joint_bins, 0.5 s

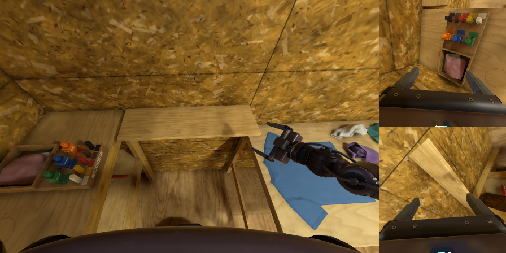R joints 80 100 -117 125 1 -1 -151, 469 -295 1134, 76 42 -50, -65 51 -56, 110. L joints 53 141 -63 116 -40 25 10, 308 597 1300, 55 8 -83, -82 -12 -56, 110. Torso joints 930. Base. Head 0 52. Camera 128 1 1635, 62 0 -78, 0 -100 0

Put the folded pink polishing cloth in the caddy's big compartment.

128 128 128 128 128 128 128 255 128 128 127 128 129 128 127 254 128 128 128 128 128 128
